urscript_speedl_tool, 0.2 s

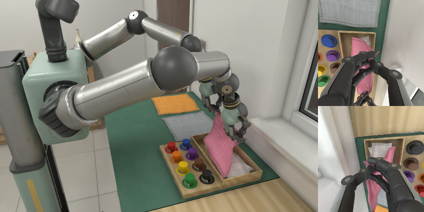R 291 529 768, 33 94 9, -91 34 -25, 0, tips 0 -2 143, 23 1 144, 0 14 149, -23 -1 143. L 238 505 948, 33 94 9, 91 -34 25, 0, tips 0 4 142, 23 0 143, 0 -13 148, -23 -1 144. Base. Camera 721, -1 46 89, 100 2 0

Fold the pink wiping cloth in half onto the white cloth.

speedl(in_tool([0.000, -0.001, 0.004, 0.00, 0.00, 0.00]), a=5) # right
rq_move(255) # right
set_thumb([0.000, 0.000, 0.000]) # right
set_index([0.000, 0.000, 0.000]) # right
set_middle([0.000, 0.000, 0.000]) # right
set_ring([0.000, 0.000, 0.000]) # right
speedl(in_tool([0.001, 0.003, 0.002, 0.00, 0.00, 0.00]), a=5) # left
rq_move(255) # left
set_thumb([0.000, 0.000, 0.000]) # left
set_index([0.000, 0.000, 0.000]) # left
set_middle([0.000, 0.000, 0.000]) # left
set_ring([0.000, 0.000, 0.000]) # left
set_base([0.000, 0.000, 0.00])
